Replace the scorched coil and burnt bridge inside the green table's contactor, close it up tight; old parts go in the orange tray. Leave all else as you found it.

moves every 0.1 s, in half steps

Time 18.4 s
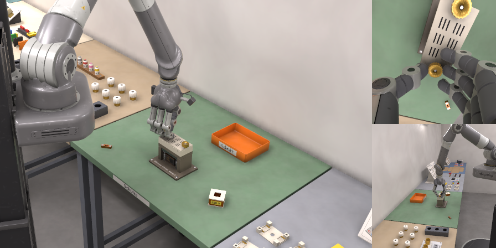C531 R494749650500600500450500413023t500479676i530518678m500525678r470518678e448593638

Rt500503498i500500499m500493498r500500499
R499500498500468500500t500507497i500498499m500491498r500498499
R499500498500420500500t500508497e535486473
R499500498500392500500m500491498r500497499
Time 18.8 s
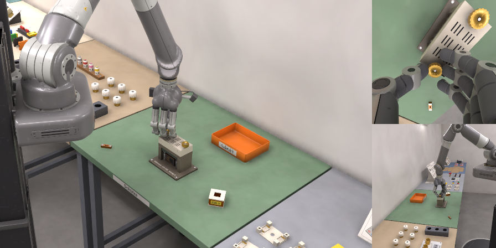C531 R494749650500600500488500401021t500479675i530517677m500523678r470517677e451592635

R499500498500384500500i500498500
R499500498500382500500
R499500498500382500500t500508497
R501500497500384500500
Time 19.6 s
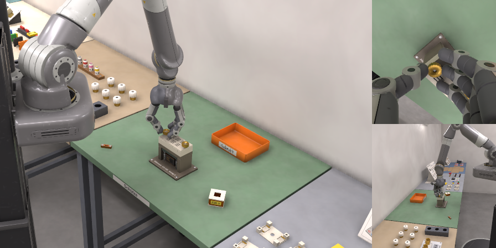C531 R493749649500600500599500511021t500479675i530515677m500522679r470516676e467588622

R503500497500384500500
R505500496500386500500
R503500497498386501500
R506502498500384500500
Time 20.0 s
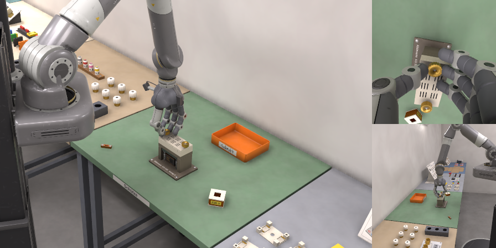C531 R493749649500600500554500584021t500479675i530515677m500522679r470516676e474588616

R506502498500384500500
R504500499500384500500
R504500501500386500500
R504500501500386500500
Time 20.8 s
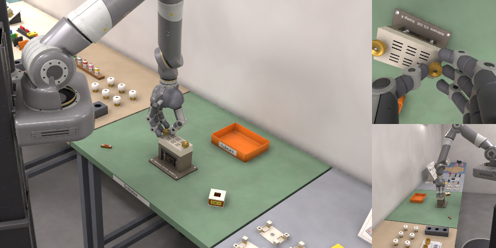C531 R494749649500600500406500535021t500479675i530515677m500523679r470516676e488592602

R501502502500392500500t500499500m500499500e547530452
R501500502500430500500t500498500i500502500m500501500r500502500e540528457
R500498500500514500500t500497500i500503500m500503500r500503500e494496506
R499498498499580498500t500496500i500505500m500503499r500505500
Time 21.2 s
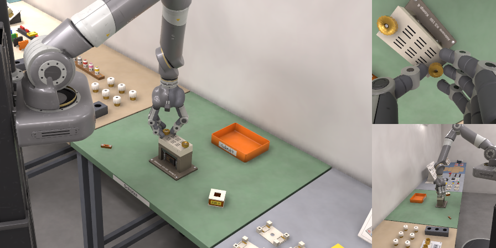C531 R495748649500600500401500515026t500477675i530517677m500526679r470518676e493595597

R498496501499602498500t500495500i500509500m500504499r500507500
R499498498500606500500t500495500i500508501m500502499r500507501
R501498497500608500500i500506501m500500499
R499498498500610500500m500499500r500503502
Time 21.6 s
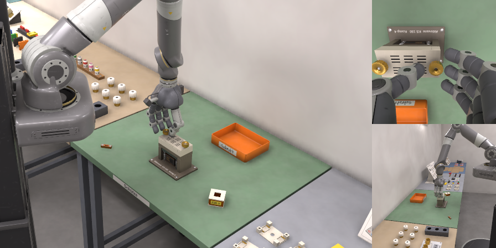C531 R495748649500600500444500583033t500472675i530525678m500528678r470525677e486591603

R498498501500612500500m500499500r500502501
R497500499501614502500i500501500
R499500498501616502500
R500500500500616500500
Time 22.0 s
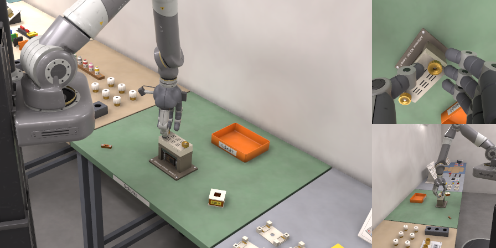C531 R494748649500600500529500596033t500471675i530526678m500527678r470527678e480589609

R498500501500616500500
R498500501500614500500
R500500500498614501500
R501500502500616500500
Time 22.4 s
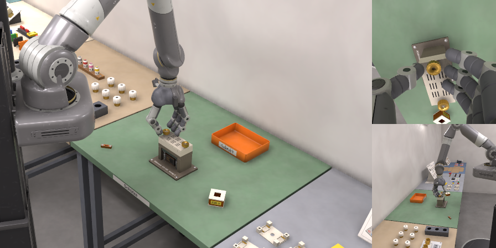C531 R494748649500600500593500537033t500471675i530527678m500527678r470527678e473588616

R498500501500614500500
R498498501500614500500
R500498500500616500500
R500500500500616500500
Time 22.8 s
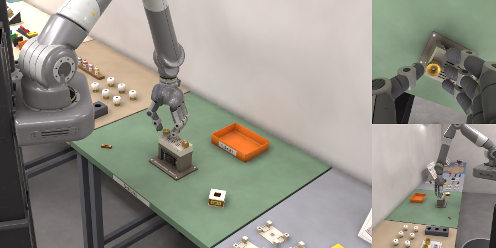C531 R494748649500600500587501450033t500471675i530527678m500527678r470527678e466588622

R501500502500614500500
R501500502500614500500t500501500i500498500m500498500r500498500
R500502500498614501500i500499500m500499500r500499500
R500504500498614501500m500499500r500498500
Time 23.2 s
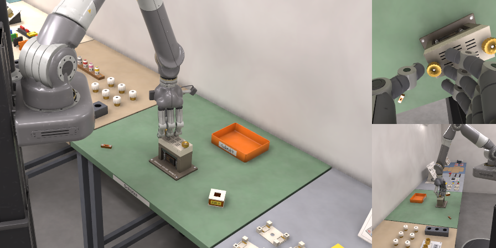C531 R494748649499600500516500401031t500472675i530526678m500526678r470526678e459589629

R500504500499616498500t500508500i500496500m500495500r500495500
R502504499499612498500t500509500
R500502500500574500500t500504500i500496500m500495500r500495500
R500500500500526500500t500499500i500496500m500501500r500495500
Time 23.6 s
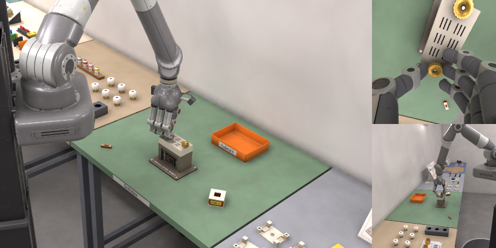C531 R494749650500600500451500413023t500478676i530522678m500524679r470520678e450592636

Ri500496500m500500499r500496500
Ri500496500
R500500500500496500500t500503500i500501500m500497500
R500500500500460500500t500507498i500500499m500495499r500498499
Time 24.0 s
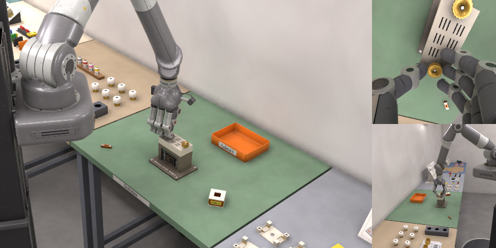C531 R494749649500600500455500411023t500477675i530519678m500524678r470517678e450592636

R500500500500412500500t500510497i500498499m500493499r500497499
R498500501500388500500m500494498
R497500499500384500500i500497499m500493498r500497499
R497500497500384500500
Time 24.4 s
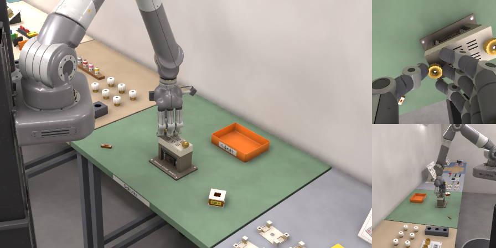C531 R494749650500600500537500407021t500479675i530516677m500523678r470514677e457590630

R499498496500384500500e545490464
R500498494500384500500i500499500
R500500494501384502500
R500500494501386502500t500509497
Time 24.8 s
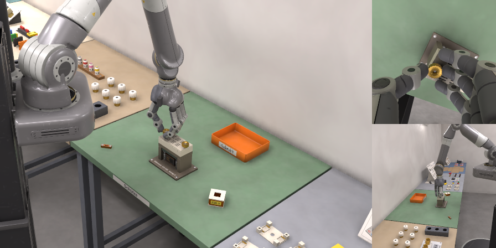C531 R494749650500600500596500471021t500479675i530515676m500523678r470513677e466588623

R503500495500386500500
R503500495500384500500
R504500494500384500500
R504500494500384500500
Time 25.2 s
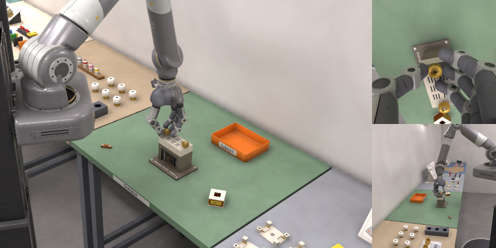C531 R493749649500600500582500557021t500479675i530515676m500523678r470513677e473588617

R507500496500384500500
R508500497500386500500
R508500497500386500500t500508497
R508500499500384500500
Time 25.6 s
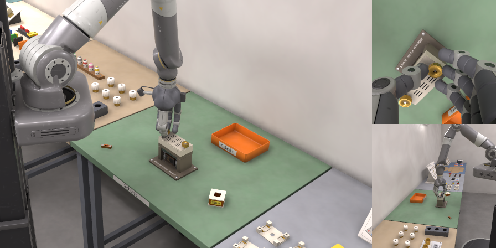C531 R493749649500600500507500600021t500479675i530515676m500523678r470513677e480589611

R507500502500384500500
R504500501500386500500m500492498
R503500501500388500500
R503500501500392500500t500507498
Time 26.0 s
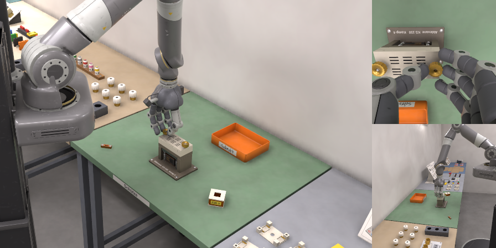C531 R494749649500600500428500570021t500480675i530515676m500524678r470513677e487592604

R501500502500394500500
R500500500500396500500t500503499m500496499e534522463
R500500500500398500500t500499500m500499500e542528454
R500500500500426500500t500498500i500502500m500501500r500502500e532524464
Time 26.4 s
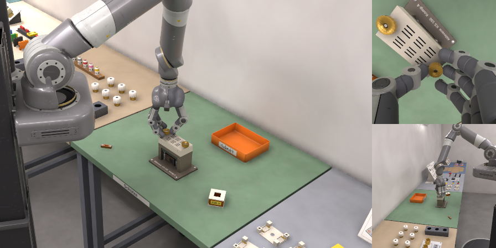C531 R495749649500600500400500500023t500479675i530515676m500525679r470513677e494597595

R499498498500508500500t500497500i500503500m500503500r500503500e486490515
R497498499500580500500t500496500i500505500m500503499r500505500e450464553
R499496503499608498500t500495500i500508500m500505499r500510500
R500496500499612498500t500495500i500508501m500502499r500510501
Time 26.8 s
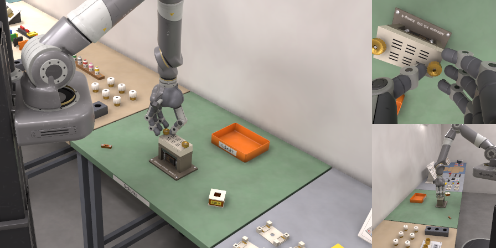C531 R494748649500600500416500554031t500474675i530522676m500529678r470521677e488593602

R503496497500612500500m500499500
R499498498500616500500i500503501r500504501
R498500501500616500500t500498500i500502501
R498500501500614500500
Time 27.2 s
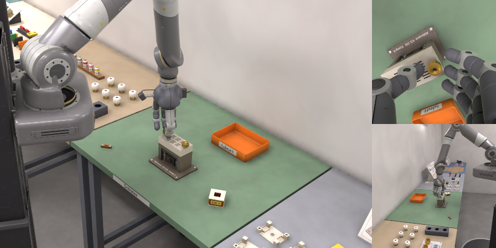C531 R494748649500600500489500599033t500471675i530526678m500527678r470526678e482590608

R499498498500616500500t500499501
R497498499500616500500
R498500501500614500500
R498500501500614500500
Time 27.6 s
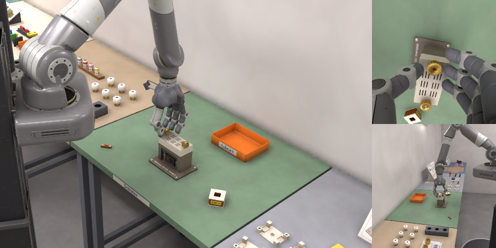C531 R494748649500600500571500571033t500471676i530526678m500527678r470526678e475588615

R500500500500614500500
R500500500500614500500
R499500503500616500500
R499500503500616500500
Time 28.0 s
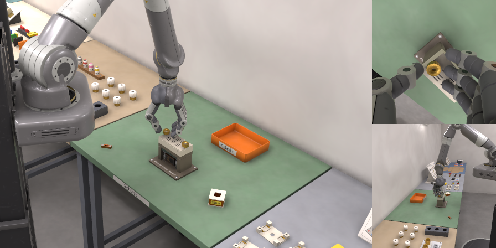C531 R494748649500600500599500489033t500471676i530526678m500527678r470526678e468588621

R500500500500614500500
R500500500500614500500
R500500500500614500500
R500500500499616498500t500501499
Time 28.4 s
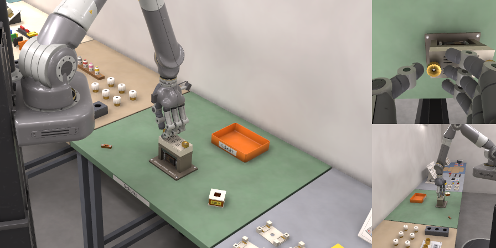C531 R494748649500600500553501415033t500471676i530526678m500527678r470526678e461588627

R500502500498616501500t500504499i500499500m500498500r500499500
R500502500500614500500t500504500i500497500m500497500r500498500
R503504501500614500500t500510500i500490500m500490500r500490500
R502504499500606500500t500502500i500499500m500499500r500499500
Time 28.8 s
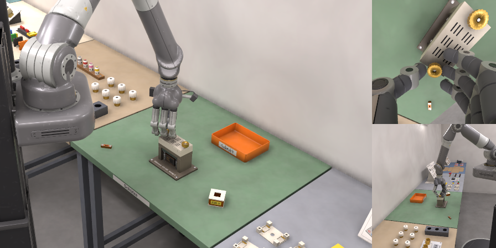C531 R494749649499600500468500405023t500477676i530521678m500523679r470521678e452591634

R500502500499566498500t500502500i500498500m500499500r500499500
Rm500498499r500501500
Rt500505499i500496500m500495499r500497500
Rt500508497i500495499m500493498r500495499
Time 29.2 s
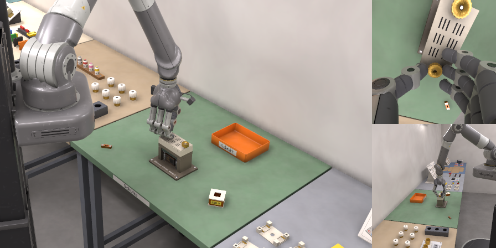C531 R494749649500600500451500413022t500478676i530520678m500523678r470521678e448593637

R502500499500492500500t500509497i500495499m500493498r500495499
R500500500500450500500m500493498
R499500498500406500500i500498499m500492498
R499500498500386500500
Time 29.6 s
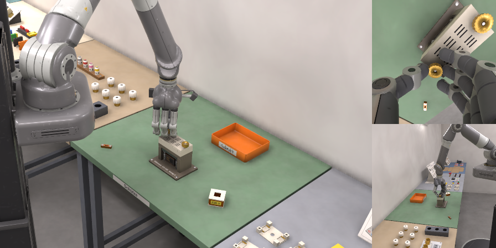C531 R494749650500600500497500400021t500479675i530516677m500523678r470517677e452591634

R499500498500384500500r500499500e547486463
R499500496500384500500
R501498496500384500500
R501500496500384500500
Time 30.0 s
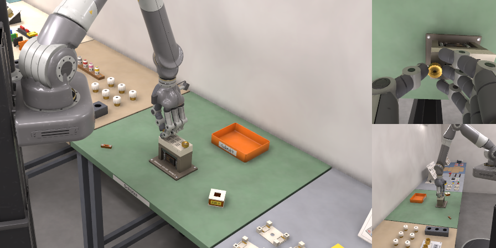C531 R494749650501600500576500435021t500479675i530515676m500523678r470516677e461589627

R501500496500384500500
R503500497498384501500
R503500497498384501500
R503500497501384502500
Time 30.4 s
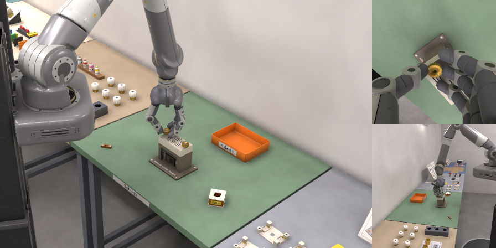C531 R493749649500600500598500519021t500479675i530515676m500523678r470516677e468588622

R505500496501384502500
R505500496500384500500
R506500498500384500500
R506500498500384500500
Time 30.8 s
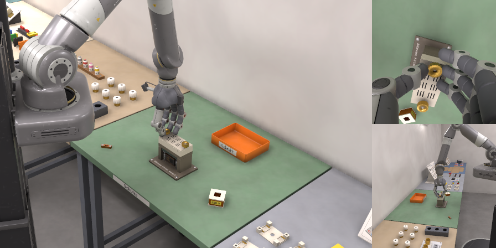C531 R494749649500600500547500588021t500479675i530515676m500523678r470516677e475589615

R506500498500384500500
R504500501500384500500
R504500501500384500500
R504500501500384500500
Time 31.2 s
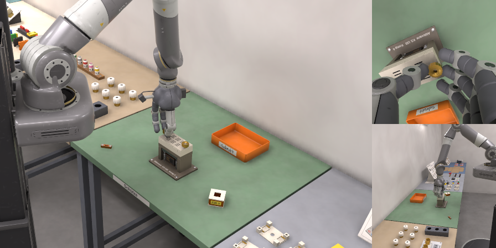C531 R494749649500600500460500592021t500479675i530515676m500523679r470516677e482590608

R504500501500384500500
R503500503500386500500
R503500503500388500500
R501500502500394500500e535518465
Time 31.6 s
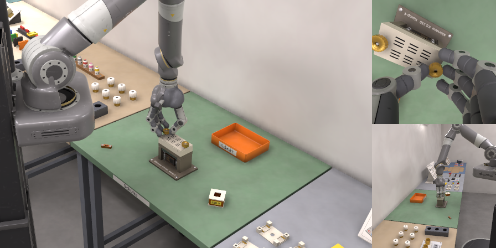C531 R494748649500600500404500528021t500480675i530515676m500524679r470516677e488593601

R501500502500398500500
R501500502500400500500
R500502500500398500500
R500498500500416500500t500506498m500490497e521516474
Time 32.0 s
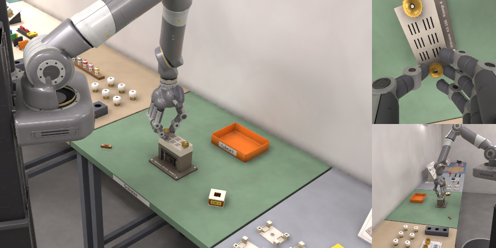C531 R495748649500600500411500454020t500480675i530515676m500524679r470516677e494596595

R500494500500456500500
R499494498e497494499
R498496501
hold
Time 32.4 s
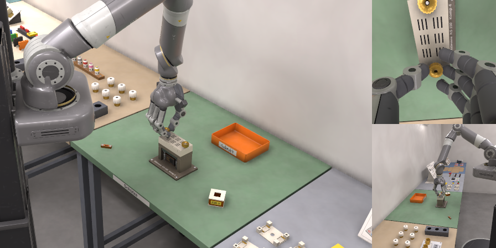C531 R494747650500600500417500444020t500480675i530515676m500524679r470516677e495597594

hold
R501482497
R498462501500504500500
R491452511500520500500
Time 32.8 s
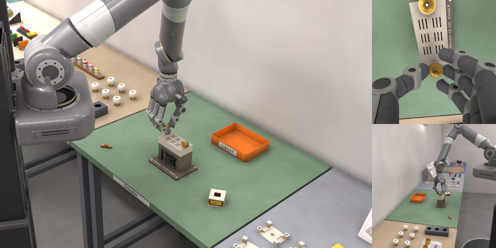C531 R494742650500600500415500447020t500480675i530515676m500524679r470516677e494594592

R484456527500542500500
R475480540500564500500
R466508549500580500500
R465524552500586500500
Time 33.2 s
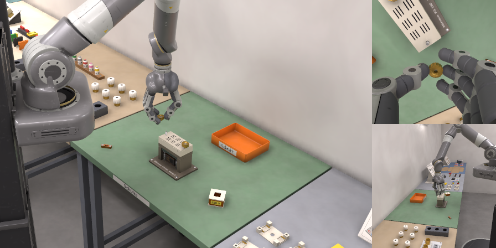C531 R488740659500600500400500497020t500480675i530515676m500524679r470516677e488591598

R465526554500586500500
R465526552500588500500
R463528553500590500500
R462528555500592500500
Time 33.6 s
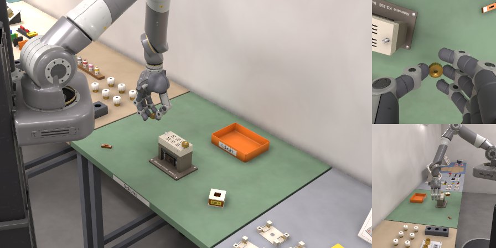C531 R480746671500600499421500561020t500480675i530515676m500524679r470516677e482595614

R462528557502594499500
R462530557502596499500
R462530555500596500500
R462530555500596500500
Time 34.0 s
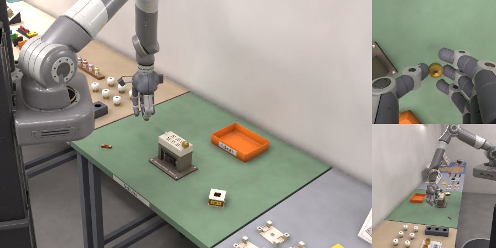C531 R472753684500600499483501598020t500480675i530515676m500524679r470516677e472600629

R462530557502596499500
R465540552502586499500
R472558541500570500500
R482562527500548500500
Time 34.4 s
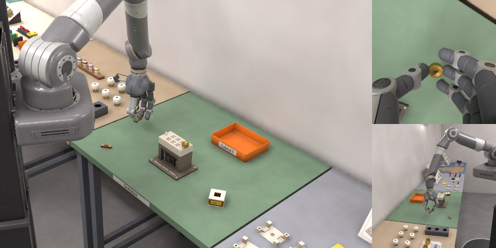C531 R465764694499600499542501591020t500480675i530515676m500524679r470516677e462610641

R493552511502522499500t500505499m500489497
R498534501
hold
hold
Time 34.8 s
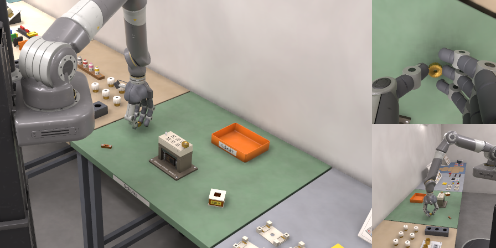C531 R464770695500600500547500588021t500479676i530515676m500523679r470516677e460616645

hold
hold
R499510498
R497518499
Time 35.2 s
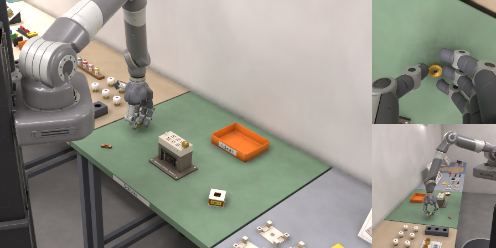C531 R464772695500600500547500588021t500479676i530515676m500523679r470516677e460616645

R497522499
R499520498t500505499i500499500m500492498r500499500
R499516498t500502499i500499500m500497499
R500508500t500499500i500501500m500501500r500501500
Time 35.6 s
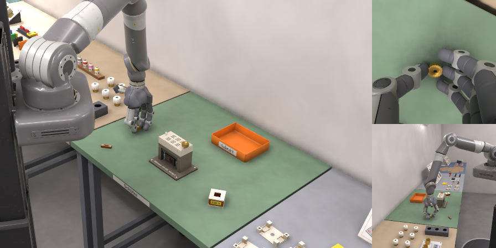C531 R464775695500600500547500588021t500479676i530515676m500523679r470515677e460620647

Rt500498500i500503500m500503500r500503500
Rt500497500i500505500m500504500r500505500
Rt500495500i500505500m500505500r500505500
Rt500490500i500510501m500509500r500509501
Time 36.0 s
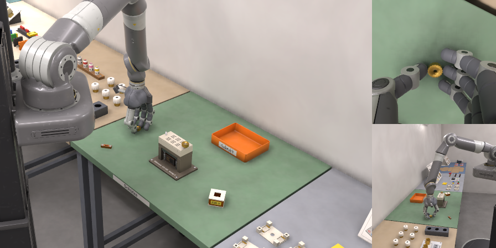C531 R464775695500600500547500589027t500476675i530520676m500526678r470521677e460620647

Rt500489500i500509501r500508501
Rt500490500i500507501m500507500r500507501
R502498499t500492500m500505500
R502480499
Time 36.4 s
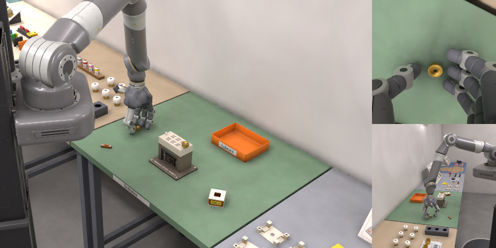C531 R464775695500600500547500589045t500465676i530528678m500534678r470528678e460620647

R501454497t500501500m500500501r500501500
R504428494500506500500t500506499i500498500m500496500r500498500
R509418484500522500500t500504500i500501500m500495500r500501500
R526426466500554500500t500502500i500500501m500499499r500499500
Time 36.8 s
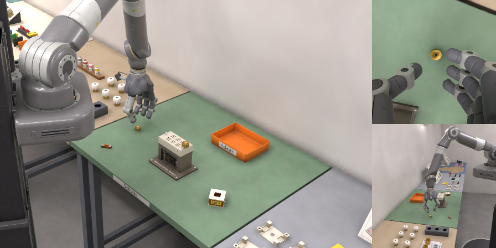C531 R466759693500600501558499581040t500468675i530528678m500531678r470528678e459608642

R541444446498582501500t500499501i500502501m500499500r500502500e501440464
R547458438498594501500t500500501m500499500e503450465
R550468435498598501500i500501500
R548472435500600500500t500501500
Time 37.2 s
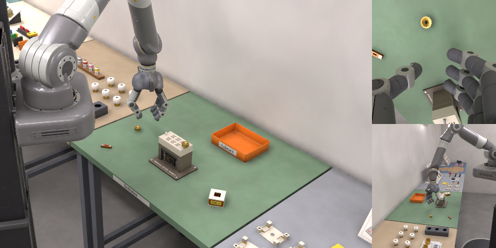C531 R476750679500600500598500522039t500468676i530529678m500530678r470530678e459596634

R549472437500598500500m500499500
R548470435498598501500
R548470435498598501500
R549472437500598500500
